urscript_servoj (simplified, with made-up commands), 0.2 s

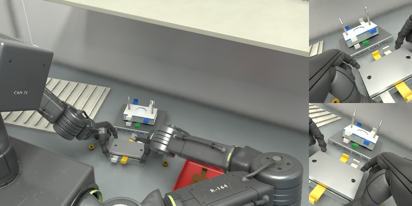R joints 96 52 -114 126 45 -43 92, 468 -86 837, -7 37 -93, 98 18 0, 48, tips 12 -2 104, 12 81 106, 5 36 62, -8 34 56, -18 33 50. L joints 103 30 -121 129 36 -66 136, 450 21 837, 7 -37 -93, -98 -18 0, 48, tips 12 2 104, 12 -81 105, 5 -36 62, -9 -34 56, -18 -33 50. Torso joints 618. Base. Camera -169 -349 1575, 74 27 -62, 38 -92 4
right: servoj([1.6740, 0.9127, -1.9817, 2.1906, 0.7863, -0.7462, 1.5971])
right: rq_move(104)
right: set_thumb([0.012, -0.002, 0.104])
right: set_index([0.012, 0.081, 0.106])
right: set_middle([0.005, 0.036, 0.062])
right: set_ring([-0.008, 0.034, 0.056])
right: set_little([-0.018, 0.033, 0.050])
left: servoj([1.7993, 0.5257, -2.1095, 2.2595, 0.6345, -1.1507, 2.3751])
left: rq_move(103)
left: set_thumb([0.012, 0.002, 0.104])
left: set_index([0.012, -0.081, 0.105])
left: set_middle([0.005, -0.036, 0.062])
left: set_ring([-0.009, -0.034, 0.056])
left: set_little([-0.018, -0.033, 0.050])
set_torso([0.618])
set_base([0.000, 0.000, 0.0000])

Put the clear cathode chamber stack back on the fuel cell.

right: servoj([1.6103, 0.8914, -1.9764, 2.1735, 0.7049, -0.7449, 1.6384])
right: rq_move(103)
right: set_ring([-0.008, 0.033, 0.056])
right: set_little([-0.018, 0.033, 0.049])
left: servoj([1.7449, 0.5004, -2.1225, 2.2296, 0.5782, -1.1573, 2.3985])
left: set_ring([-0.009, -0.034, 0.055])
set_base([0.000, 0.000, -0.0004])
